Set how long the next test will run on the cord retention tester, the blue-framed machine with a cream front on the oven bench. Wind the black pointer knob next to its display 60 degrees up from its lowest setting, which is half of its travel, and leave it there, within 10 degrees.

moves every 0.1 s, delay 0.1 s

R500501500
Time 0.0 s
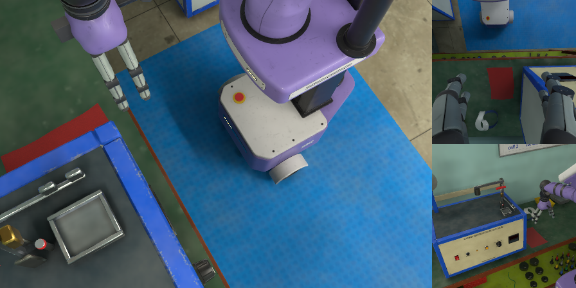C571 R462660336500600500550500413126t518426647i518574647m482574647r482426647e523598393

R505502499499499503500t500506500i500494500m500494500r500506500
R512504497498498508500t500512500i500489500m500489500r500511500
R520506494497497513500i500489500m500489500r500511500
R526509491496496516500t500509499i500489499m500489499r500511499
R530512486495495518500t500506500i500489500m500489500r500511500
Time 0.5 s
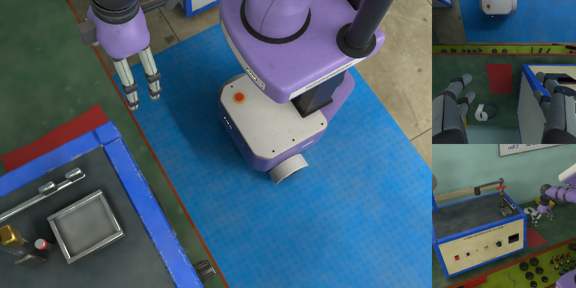C571 R470663334483598495553505416106t518439647i518561647m482561647r482439647e533596401

R532513481495495518500t500505500i500489500m500489500r500511500
R533515476495495518500t500506500i500488500m500488500r500512500
R532517473496495518500t500507500i500489500m500489500r500511500
R532519470496495518500t500508500i500489500m500489500r500511500
R530520466495495518500t500508500i500488500m500488500r500512500
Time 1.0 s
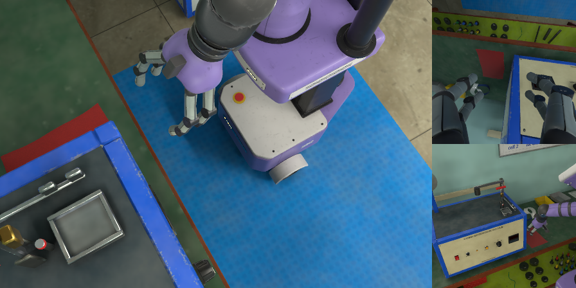C571 R487670320451586484557518420080t518449647i518544647m482544647r482456647e542596407

R529520463495496518500t500508500i500488500m500488500r500512500
R527521462495496518500t500509500i500488500m500488500r500512500
R524521461495495518500t500509500i500495500m500495500r500505500
R522520460495495518500t500510500i500495500m500495500r500505500
R520519459495495518500t500512500
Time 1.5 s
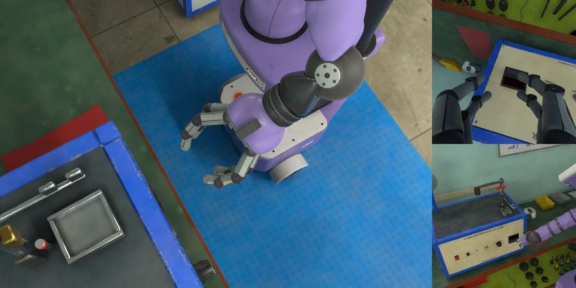C571 R500681299427563472556530423053t518462647i518532647m482532647r482468647e533598386

R518519459494495518500t500508499i500485497m500485497r500515497
R515518462494495519500t500501500i500499500m500499500r500501500
R512517464495494519500t500503499i500498499m500498499r500502499
R510517466495494518500t500501500i500506501m500506501r500494501
R507516469495495518500t500502500
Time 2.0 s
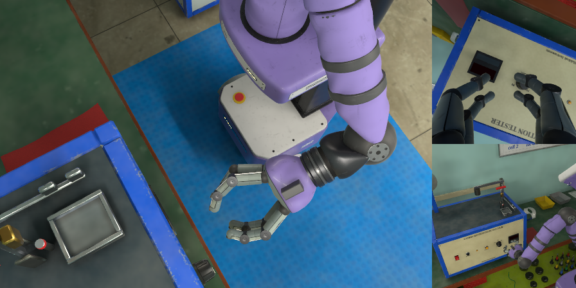C571 R508689278414532459551541425040t518470646i518526646m482526646r482474646e531612354

R504513473495495518500
R501511477495495517500
R498508483496496515500
R496506488497497512500
R496504494498498507500
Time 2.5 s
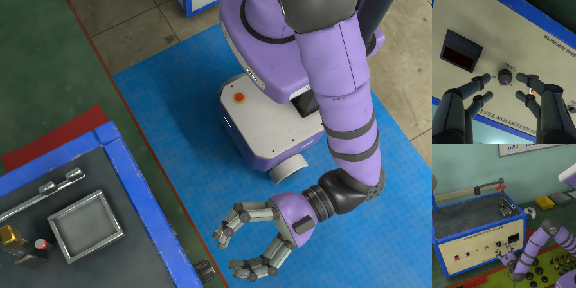C571 R509693266413502451543549425042t518471646i518529647m482529647r482471646e535626338

R498502498499499503500
R500501500500499501500
hold
hold
hold
hold
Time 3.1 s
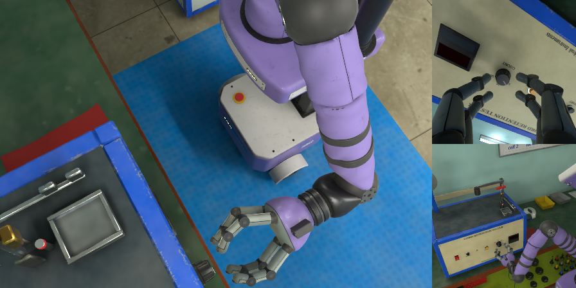C571 R508693265413500450543550425042t518471646i518529647m482529647r482471646e535627337

R499501501
hold
hold
R499501499
R493501496
R486500494t500502500i500497500m500497500r500503500
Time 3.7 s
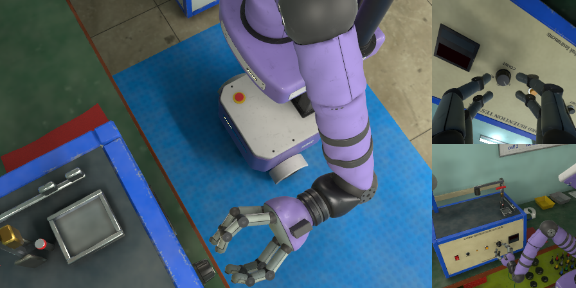C571 R507693264413500450543550425042t518471646i518529647m482529647r482471646e534627337

R483500492t500508500i500492500m500492500r500508500
R486500492t500511500i500488500m500488500r500512500
R490501495t500511500i500488500m500488500r500512500
R494501497t500508500
Rt500504499i500494498m500494498r500506498
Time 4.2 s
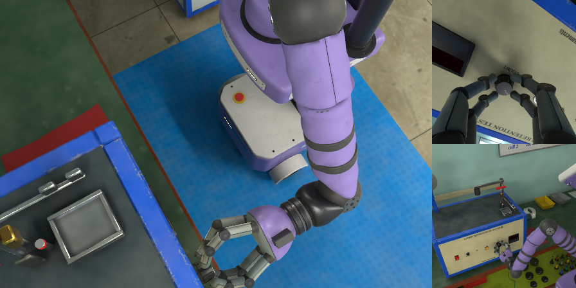C571 R500693261413500450543550425017t518483646i518516647m482517647r482484647e531628337

R499501499t500506498i500490496m500490496r500510496
Rt500508497i500488495m500487495r500513495
Rm500489497r500511497
Rt500506498i500490497m500490497r500511496
hold
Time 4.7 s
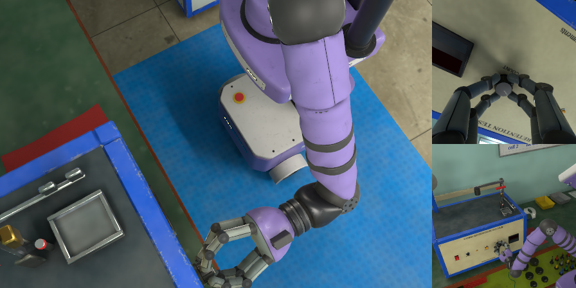C571 R500693261413500450543550425010t519487645i518513646m482513646r482486646e531628337

R499501501499500499500m500490496
R499501501492501496500t500507497i500488495m500488495r500513495
R499501500485501491500t500508497i500486494m500486494r500515494
R499501500478500487500t500509497i500484494m500485494r500516494
R499501501472500484500
R499502501469500483500t499508497
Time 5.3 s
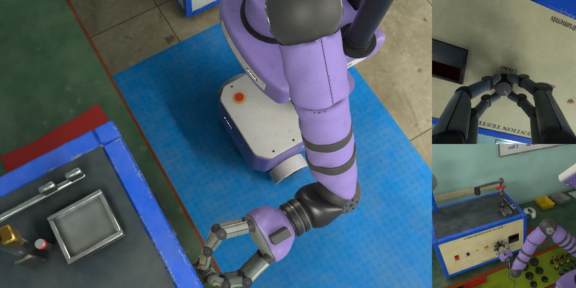C571 R500693261413500450549522415009t519489645i518514646m482513646r482486646e529628337

R499502500469500483500r500516493e489503499
R499502500471500483500i500484493
R499502500473501485500
R499502500479501488500
R498502500485500491500
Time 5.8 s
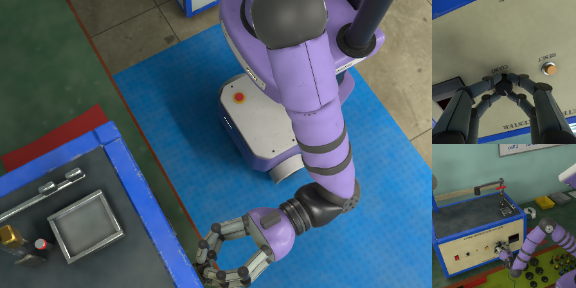C571 R500693261413499450546461420009t519489645i518514646m482513646r482487646e525630336

R498502500492500495500
R499502500497500498500
hold
hold
Rt499507497i500485494r500515494
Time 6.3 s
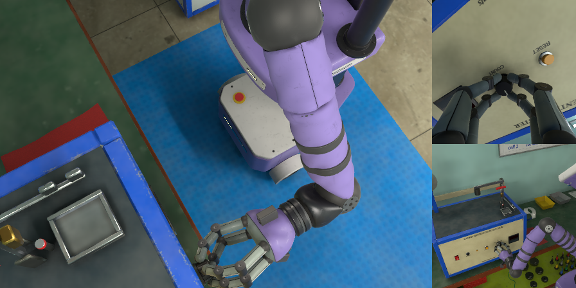C571 R500693261413499450543450425009t519489645i518514646m482513646r482487646e525630336

R500502501t499497500i500496498m500497498r500504498
R501502501t499478502i500517501m500518501r500483501
R503502502t499471503i500532501m500533501r500468501
R510501506t500467501i500535500m500535500r500464500
R517501509t500481499i500523499m500524499r500477499
R527501514i500510499m500510499r500490499
R534501519i500502500e525494502
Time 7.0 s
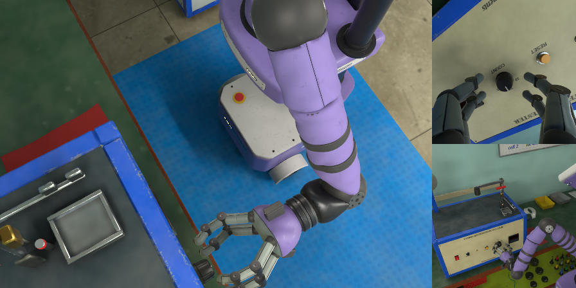C571 R505693264413500450543450425077t518453647i518547647m482547646r482453647e528629336

R536500520e531492504
R534500519e533492506
R526501515m500499500e529493506
R517501510e522495506
R508501504e512497504
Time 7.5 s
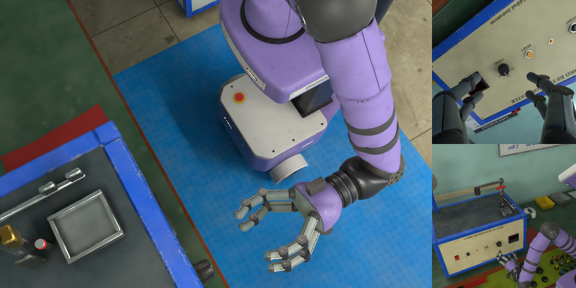C571 R522693274414500450544450425079t518453646i518548647m482548646r482452647e544625339

R502501501
hold
hold
hold
hold
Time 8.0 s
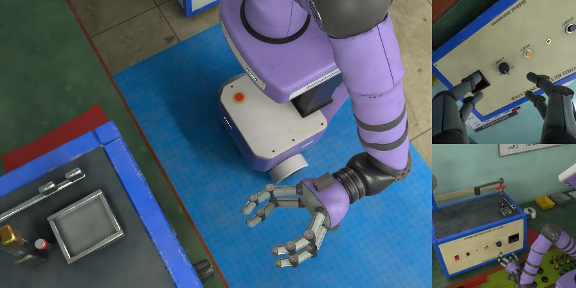C571 R523693274413500450543450425079t518453646i518548647m482548646r482452647e545625339

hold
hold
hold
hold
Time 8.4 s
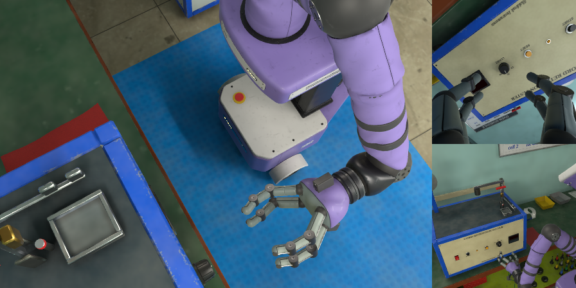C571 R523693274413500450543450425079t518453646i518548647m482548646r482452647e545625339

hold
hold
hold
hold
hold
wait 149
done
